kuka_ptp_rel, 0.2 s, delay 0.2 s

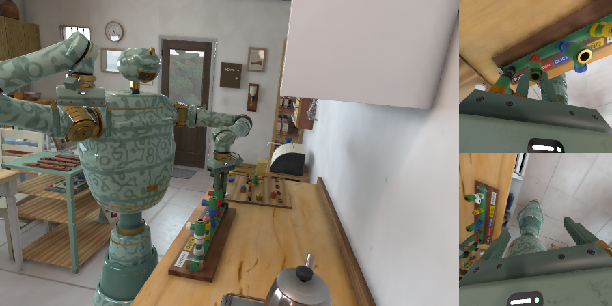R joints 151 75 -103 127 -115 153 -156, 251 -331 442, 0 0 -100, -50 -87 0, 110. L joints 88 42 -92 121 118 -106 98, 372 155 180, 0 0 -100, -24 -97 0, 22. Torso joints 445. Base. Camera 999 -735 619, -53 80 -26, 82 57 8

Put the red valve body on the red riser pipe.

R: PTP_REL {A1 -0.06, A2 -0.12, A3 -0.04, A4 -0.17, A5 -0.02, A6 -0.05, A7 -0.05}
L: PTP_REL {A1 -0.58, A2 -0.02, A3 -0.12, A4 -0.26, A5 -0.75, A6 0.34, A7 -0.35}
L: GRIP(0.0)
